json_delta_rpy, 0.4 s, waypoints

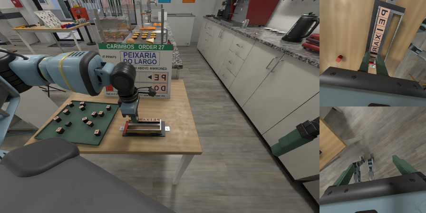R 400 -220 214, 0 0 -100, 0 -100 0, 110. L 441 256 62, 1 0 -100, -92 -40 0, 19. Base. Camera 211 33 440, 64 29 -71, 41 -91 0

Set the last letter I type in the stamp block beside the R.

{"right": {"position": {"x": 0.1, "y": 0.0, "z": -0.2}}, "left": {"position": {"x": 0.9, "y": -2.2, "z": -8.0}, "grip": 0.12}}
